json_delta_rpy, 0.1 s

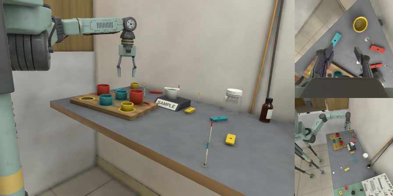R 795 133 97, -1 0 -100, 69 -73 0, 61. Base. Camera -43 -545 273, 81 52 -27, 55 -83 6

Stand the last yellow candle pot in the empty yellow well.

{"arm": {"position": {"x": 20.4, "y": 0.7, "z": -5.4}, "rotation": {"roll": -0.1, "pitch": -0.1, "yaw": 1.7}}}
